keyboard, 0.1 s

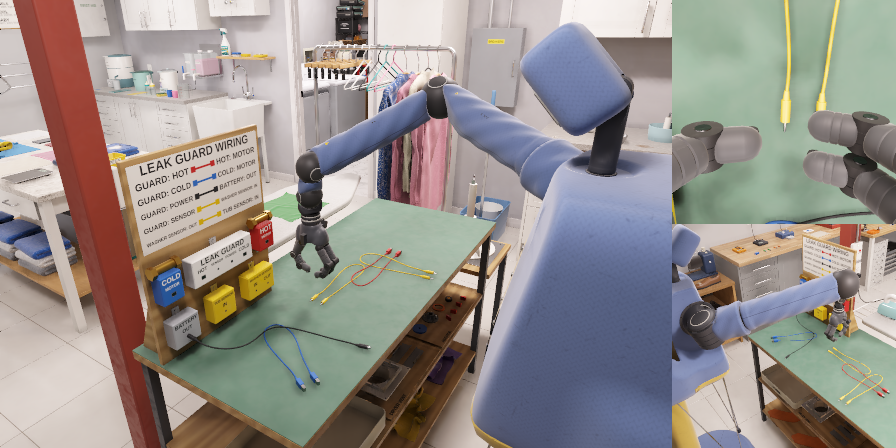R -88 750 1313, 1 100 0, 84 -1 -54, 28, tips 0 -26 158, 15 25 160, -15 25 160. Base. Camera 843, -1 40 91, 100 2 0

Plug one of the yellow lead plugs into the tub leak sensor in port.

> d1 f14 k1 q1 l1 x8 thumb 0 -3 3 index 0 2 2 middle 0 2 2
